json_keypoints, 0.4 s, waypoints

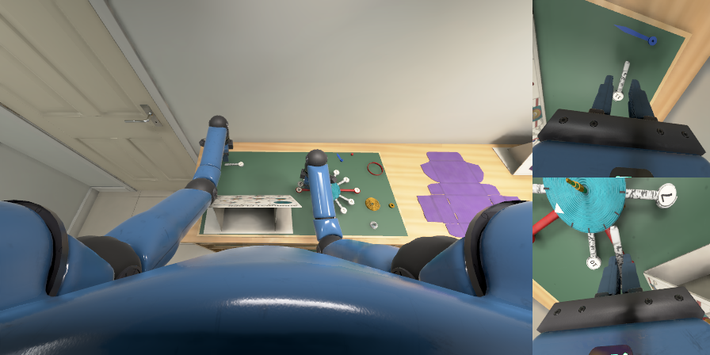R 467 -203 95, -1 -7 -100, -95 30 -1, 10. L 629 211 103, -3 7 -100, 99 10 -2, 28. Base. Head 0 62. Camera 95 -1 871, 47 0 -88, 0 -100 0
{"right": {"points": [468.2, -194.9, 214.6, 481.3, -208.0, 95.2, 452.9, -199.0, 94.8]}, "left": {"points": [632.9, 203.6, 222.3, 653.2, 213.8, 102.1, 605.7, 209.1, 103.1]}, "base": [0.0, 0.0, 0.000], "head": [0.000, 1.079]}

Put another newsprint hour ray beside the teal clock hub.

{"right": {"points": [406.3, -189.4, 199.9, 417.9, -191.5, 80.0, 399.5, -199.3, 80.0]}, "left": {"points": [637.9, 169.2, 185.8, 661.9, 181.3, 66.4, 614.1, 179.8, 66.2]}, "base": [-0.1, 0.3, 0.000], "head": [-0.011, 1.077]}
